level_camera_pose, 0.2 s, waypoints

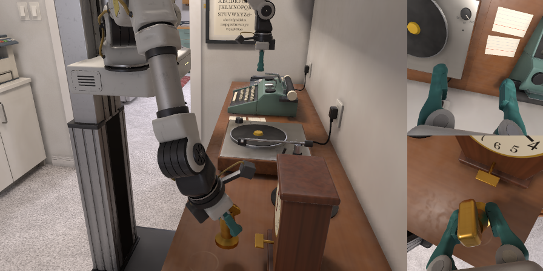R 50 406 507, 45 87 23, 47 -1 -88, 28. L 214 231 1191, 0 100 0, 17 0 99, 72. Camera 502, 0 40 92, 100 0 0
R513601377545587523547499412028 L554558548500600500517500599072

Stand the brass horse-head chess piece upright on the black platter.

R514580386544587523547500412000
